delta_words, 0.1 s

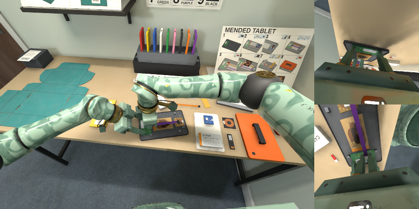R -31 491 285, -1 100 0, 15 0 -99, 10. L -68 513 297, 66 75 11, -15 0 99, 64. Base. Head -4 52. Camera 536, 0 78 62, 100 0 0

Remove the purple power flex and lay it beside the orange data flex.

R right 5 up 5 away 8 cw 1 close 10 L down 12 near 1 tipleft 1 open 1 E500500
